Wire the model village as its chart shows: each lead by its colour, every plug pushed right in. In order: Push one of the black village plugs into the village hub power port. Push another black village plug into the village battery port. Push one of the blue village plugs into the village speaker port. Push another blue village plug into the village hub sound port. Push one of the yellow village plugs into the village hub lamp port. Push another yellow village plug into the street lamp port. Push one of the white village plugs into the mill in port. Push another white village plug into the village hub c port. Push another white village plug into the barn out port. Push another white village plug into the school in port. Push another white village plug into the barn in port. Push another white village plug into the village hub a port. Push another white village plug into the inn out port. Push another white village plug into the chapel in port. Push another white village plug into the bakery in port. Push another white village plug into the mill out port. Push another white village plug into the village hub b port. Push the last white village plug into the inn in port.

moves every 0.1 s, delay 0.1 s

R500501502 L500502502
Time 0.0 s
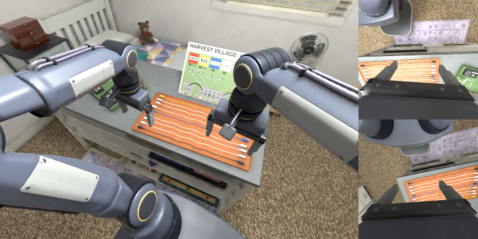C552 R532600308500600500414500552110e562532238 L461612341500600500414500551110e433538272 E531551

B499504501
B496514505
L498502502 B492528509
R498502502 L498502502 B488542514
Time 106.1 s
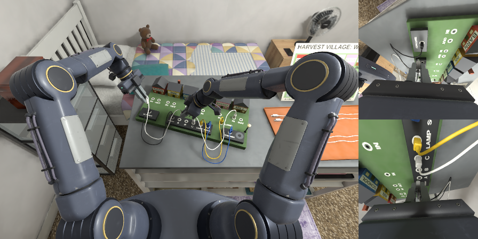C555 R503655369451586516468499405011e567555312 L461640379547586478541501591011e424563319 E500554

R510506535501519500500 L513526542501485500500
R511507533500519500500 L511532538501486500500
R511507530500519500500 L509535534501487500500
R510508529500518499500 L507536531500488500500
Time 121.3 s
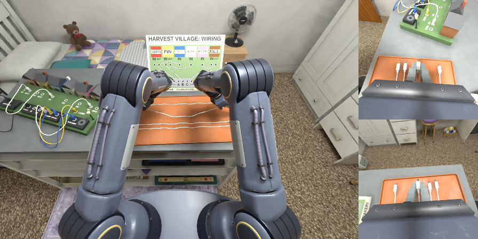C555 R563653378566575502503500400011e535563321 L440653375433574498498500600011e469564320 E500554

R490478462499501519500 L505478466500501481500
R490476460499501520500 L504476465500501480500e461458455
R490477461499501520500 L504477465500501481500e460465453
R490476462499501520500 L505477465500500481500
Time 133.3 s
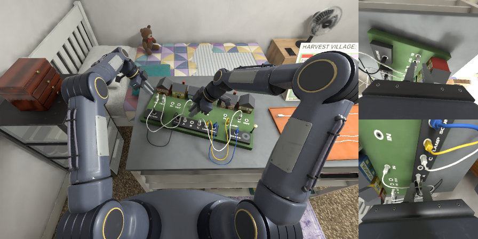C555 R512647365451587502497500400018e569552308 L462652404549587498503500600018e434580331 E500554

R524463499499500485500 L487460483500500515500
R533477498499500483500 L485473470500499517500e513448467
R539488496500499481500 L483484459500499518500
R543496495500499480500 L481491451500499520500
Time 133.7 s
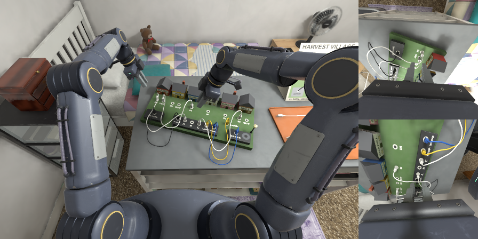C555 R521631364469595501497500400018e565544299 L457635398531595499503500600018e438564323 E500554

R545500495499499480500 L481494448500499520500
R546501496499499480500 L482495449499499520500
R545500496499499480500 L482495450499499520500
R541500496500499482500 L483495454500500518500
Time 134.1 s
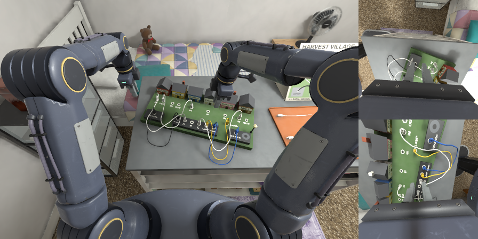C555 R539629362496600500498500400018e564541295 L449631377504600500501500600018e442546305 E500554

R532500497500499486500 L487496463500500514500
R521501499500500491500 L491499477499500509500
R509502500500500496500 L496501492
hold
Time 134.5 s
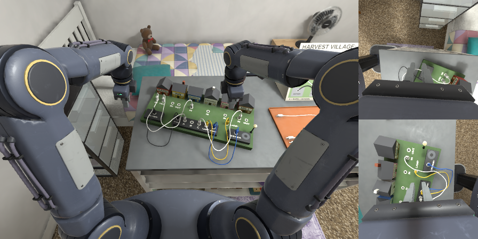C555 R553629360516599500499500400018e563540293 L443629361484599501501499600018e443538293 E500554

hold
R499501502
B500499500
B500495500
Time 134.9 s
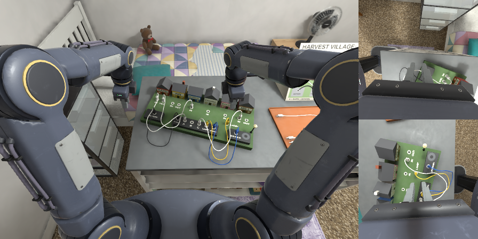C555 R553629360518598500499500400018e563540293 L443629361483599500501500600018e444538292 E500554

B499489500
B498482500
B498476500
B498471501
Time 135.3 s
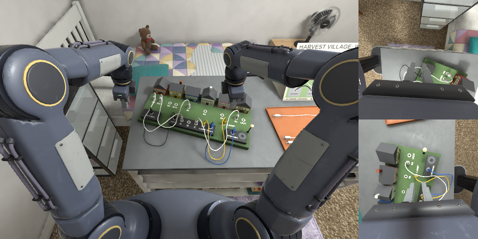C555 R553629360518598500499500400018e562540293 L443629361483599500501500600018e443538292 E500554

B498465501
B497459501
B496454500
B496450501
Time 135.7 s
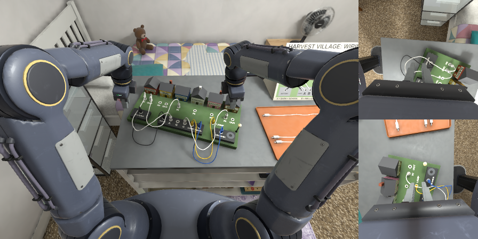C555 R553629360518598500499500400018e561540293 L443629361483599500501500600018e441538292 E500554

B496445501
B495441501
B495437501
B495434501
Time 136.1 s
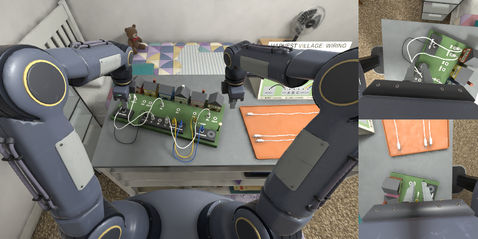C555 R553629360517598500499500400018e559540293 L443629361483599500501500600018e440538293 E500554

B495429501
L502501501500500501500 B494427501
B494424501
B494424501
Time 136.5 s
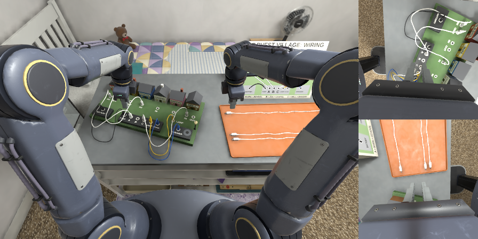C555 R553629360518598500499500400018e559540293 L443629361483599500501500600018e440538293 E500554

B494424501
B494423501
B493421501
B493420501
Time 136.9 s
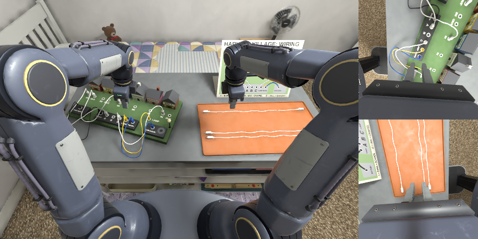C555 R553629360518598500499500400018e559540293 L443629361483599500501500600018e440538293 E500554

B494423501
L499502502 B495425501
B495427501
B494429501
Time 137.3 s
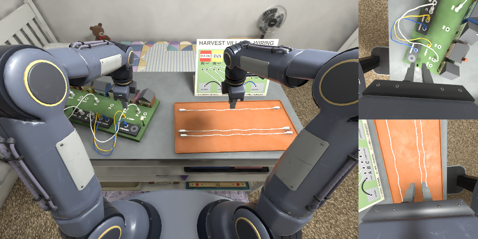C555 R553629360517598500499500400018e559540293 L443629361483598500501500600018e440538293 E500554

B494431501
B495436501
B496438501
B496441501
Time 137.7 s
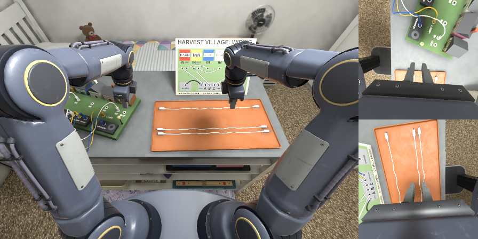C555 R553629360518598500499500400018e560540293 L443629361483598500501500600018e441538293 E500554

B495447501
B496451501
B496457500
B497463500
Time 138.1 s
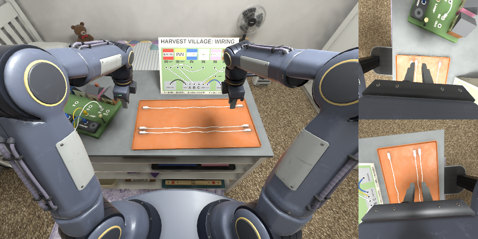C555 R553629360517598500499501400018e560540293 L443629361482598500501500600018e441538293 E500554

B497468501
B498473501
B499479500
B499485500
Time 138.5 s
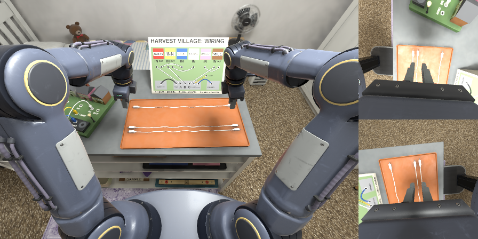C555 R553629360517598500499500400018e561540293 L443629361482598500501500600018e442538293 E500554

B499491500
hold
hold
hold
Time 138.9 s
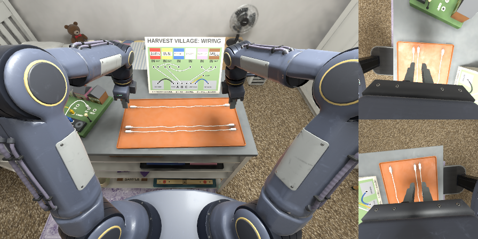C555 R553629360517598500499500400018e563540293 L443629361483598500501500600018e444538292 E500554

hold
R503509509500500495500 L498508508500500505500
R506516518500500489500 L496516516500500511500
R508523527500499484500 L494523524499499516500
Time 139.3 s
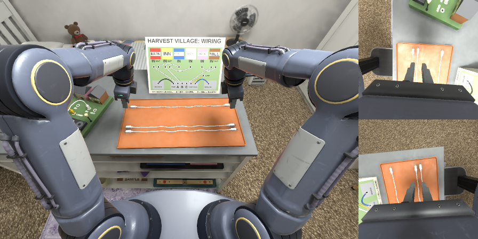C555 R554630362522598500499501400018e562541294 L442630363478598500501500600018e445539294 E500554

R509525530500499482500 L493525527500499518500
R509526530500499481500 L493525527500499519500
R509525530500499480500 L493526528500500520500
R509525531501499480500 L493525528500500520500
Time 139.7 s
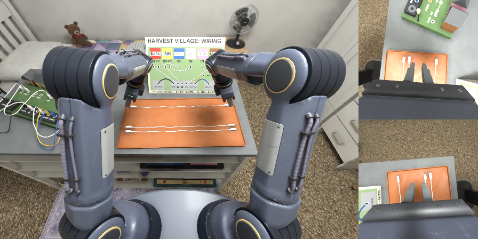C555 R557640373545589500500500400018e551548308 L440640373455589499499501600018e458547306 E500554

R509525531501499480500 L493525528500500520500
R509525531501499480500 L493525527500499520500
R509525531500499480500 L494525527500499520500
R508525531500499480500 L494524527500499519500
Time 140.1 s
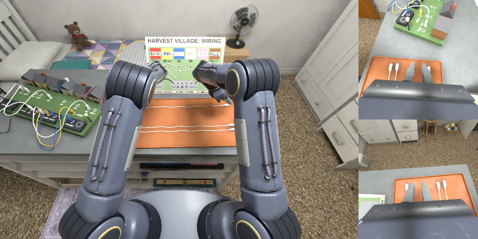C555 R561649385568573501501500400018e538563321 L437650383431573498498500600018e472564318 E500554

R508525530500499481500 L494524527500500519500
R506526524501499485500 L495527521500500515500
R505529518501499489500 L498529516500500511500
R503527510500500494500 L498526509500500506500
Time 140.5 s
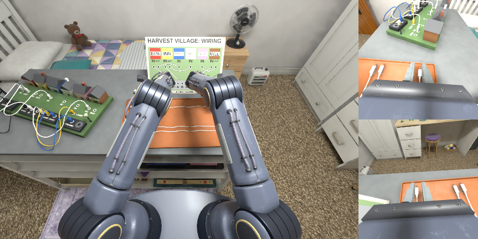C555 R564660395584555502502500400018e528583331 L435660392416555498497500600018e480585328 E500554

R501522505 L499521504
R500511502 L500512502
R499505501
hold
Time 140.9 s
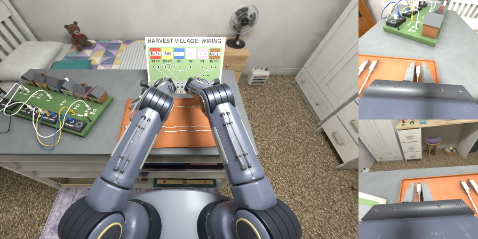C555 R565666397586552501502500400018e526593334 L435666394414552498498500600018e480595331 E500554

hold
L500502501
hold
R500502501
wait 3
R501504501500499499500 L500504502
R502507501 L500506502
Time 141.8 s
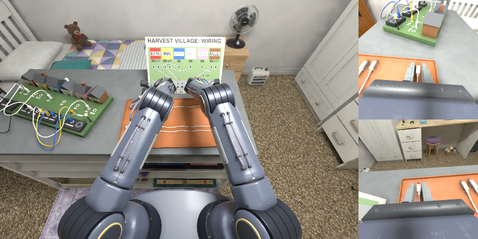C555 R565666397585552502502500400018e526593334 L435666394414552498498500600018e480595331 E500554

R502509501 L500509502
R501510502 L500510501
R500511502 L500511501
R500511501 L500511501
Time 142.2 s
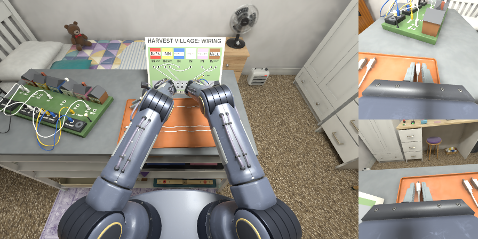C555 R565669397586551502503500400018e526595334 L435669394414552498498500600018e480597331 E500554

R500508501 L500508501
hold
L501502502
hold
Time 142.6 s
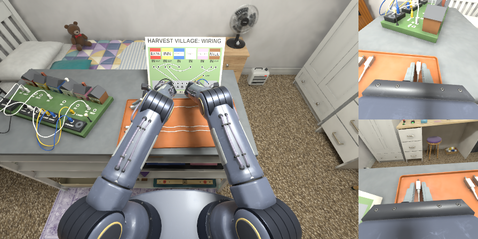C555 R565671397586551503503500400018e526597334 L435671394414552498498500600018e480599332 E500554

hold
R500503501500500500482 L499502501500500500482
hold
hold
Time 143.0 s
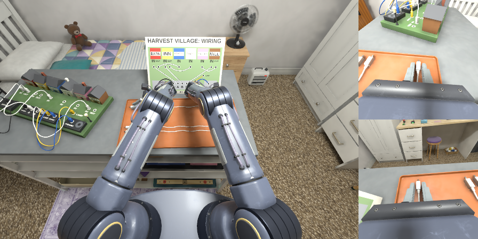C555 R565671397586551503503500400018e526597334 L435671394414552498498500600018e480599332 E500554

hold
hold
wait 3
R499493501 L502492501
R498483499500500501500 L503482500
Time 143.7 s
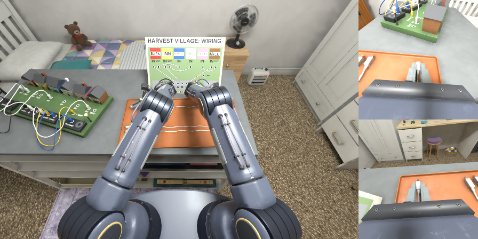C555 R565671397586551503503500400011e526597334 L435671394414552498498500600011e480599332 E500554

R496474490500500506500 L504474491500500495500
R494474479500501511500 L504474481500500490500e500446481
R493475469500501516500 L506475471500500485500e495435474
R493477463499501518500 L506477466500500482500e487433470
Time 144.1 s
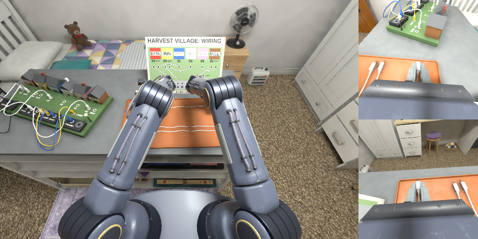C555 R564661391580559503503501400011e528583331 L436661389420559499498500600011e481586327 E500554

R493478461499501519500 L506478464499500481500
R492478460499501520500 L507478463499500480500
R491477460499501520500 L507478463500500480500
R492477461499502520500 L507477464500500480500
